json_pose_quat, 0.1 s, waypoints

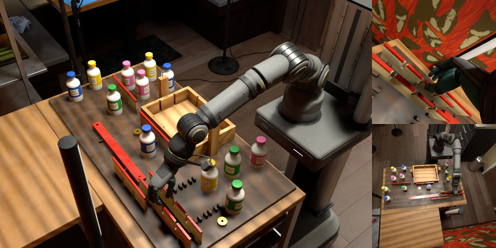R 667 56 105, -1 0 -100, 100 0 -1, 17, tips 13 24 105, 20 54 106, 5 54 105. Base. Camera 996 613 977, -43 -59 -68, -81 58 0
{"arm": {"position": [0.667, 0.056, 0.105], "rotation": [0.002, -0.707, -0.707, 0.003], "gripper": 0.017, "thumb": [0.013, 0.024, 0.105], "index": [0.020, 0.054, 0.106], "middle": [0.005, 0.054, 0.105]}, "base": [0.000, 0.000, 0.000]}

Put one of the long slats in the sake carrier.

{"arm": {"position": [0.675, 0.062, 0.098], "rotation": [-0.001, -0.707, -0.707, -0.001], "middle": [0.005, 0.054, 0.106]}}
